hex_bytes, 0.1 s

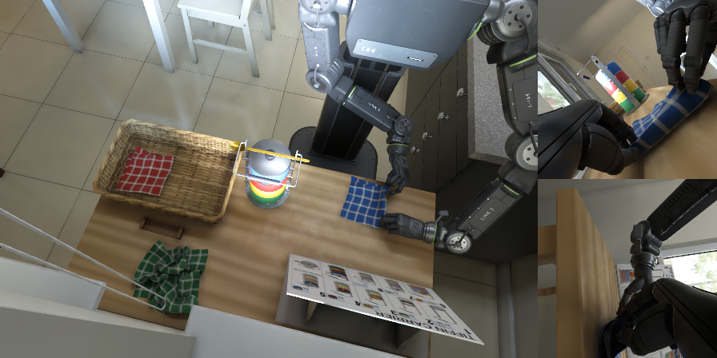R 422 1039 448, -47 69 -56, 42 -38 -82, 0, tips 13 35 103, 19 47 104, 5 47 105, -9 36 47, -18 35 43. L 400 1048 343, -55 82 18, 77 58 -26, 0, tips 13 -35 103, 19 -48 105, 5 -48 105, -8 -36 47, -19 -35 43. Base. Camera 1069, 4 91 42, 100 -4 0

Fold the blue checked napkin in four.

801808806800800800FED8037E081580380C80680180D7FF8027F781D800800800800800800800800800FFF800800800800800800800800800800800800800800800800800800
